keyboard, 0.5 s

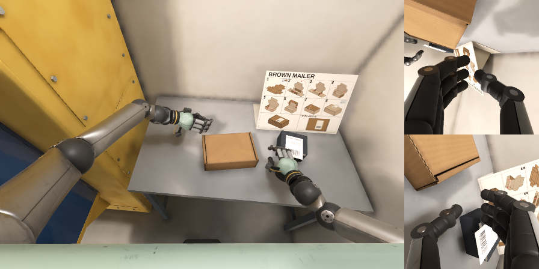R 304 688 381, -11 49 87, 27 -82 50, 29, tips 0 -24 145, 23 22 146, 0 22 146, -23 22 146. L 21 655 535, 87 45 19, -30 18 94, 7, tips 0 13 145, 23 -12 147, 0 -12 147, -23 -12 147. Base. Head 0 54. Camera 1643, 0 81 58, 100 0 0

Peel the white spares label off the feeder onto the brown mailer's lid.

R> d54 f17 s23 i7 e9 l10 L> d1 r15 s37 k9 e12 j18
